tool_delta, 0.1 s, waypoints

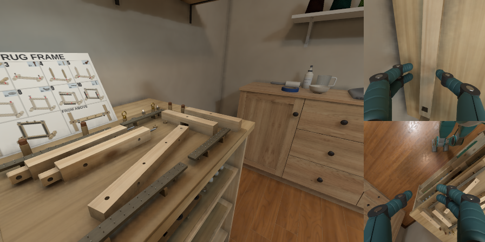R 230 -75 187, 1 100 0, -98 1 -22, 48, tips 0 -33 146, 12 32 146, -12 32 146. L -807 183 67, -23 95 20, 71 31 -63, 46, tips 0 32 146, 12 -31 146, -12 -31 146. Base. Head -13 22. Camera 257, 0 38 92, 100 0 0

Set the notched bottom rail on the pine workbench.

R500500500499500500499t500500500i500500500m500500500 L507504509500500500501t500500500i500500500m500500500 B500500500
